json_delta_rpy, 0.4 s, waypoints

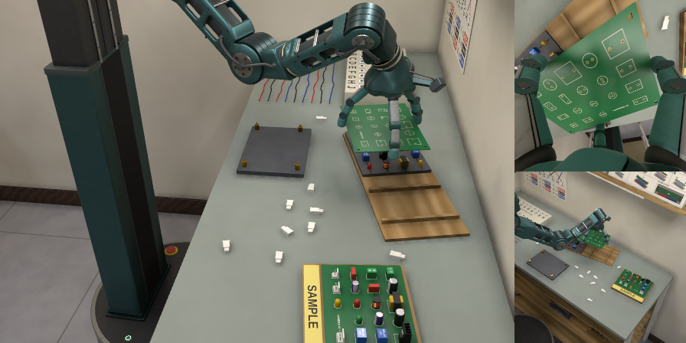R 589 -158 168, 0 0 -100, -74 -67 0, 148, tips 0 -89 149, 73 42 151, -79 45 148. Base. Camera 546 -1153 715, -18 82 -55, 98 20 -4

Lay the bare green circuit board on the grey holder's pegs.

{"arm": {"position": {"x": -86.7, "y": 48.5, "z": -2.7}, "rotation": {"roll": 0.1, "pitch": 0.4, "yaw": -3.3}, "grip": 0.98, "thumb": {"thumb_x": -2.0, "thumb_y": 12.0, "thumb_z": 4.0}, "index": {"index_x": -5.0, "index_y": -5.0, "index_z": 2.0}, "middle": {"middle_x": 12.0, "middle_y": -15.0, "middle_z": 6.0}}}
